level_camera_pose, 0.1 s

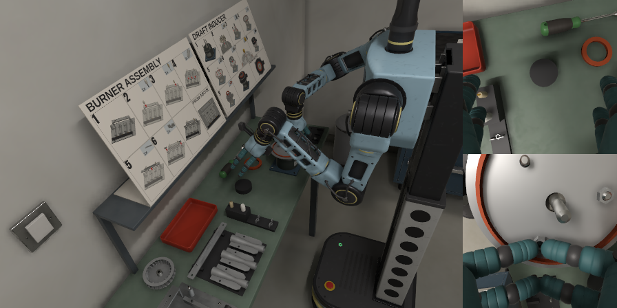R 164 788 1033, 4 100 6, -81 0 58, 1, tips 19 -9 109, 19 9 109, -19 6 108, -19 -6 108. L -29 691 835, -38 87 33, 65 0 76, 112, tips 19 66 131, 19 -66 131, -19 -66 131, -19 66 132. Base. Camera 876, -8 62 78, 99 13 0
R541697508504600506419500558001t500500500i500500500m500500500r500500500 L493673459462587533565500576112t500500500i500500500m500500500r500500500 B500500500

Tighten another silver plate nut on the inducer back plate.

R543697505508600502472500596000t500504498i500494497m500496498r500504498
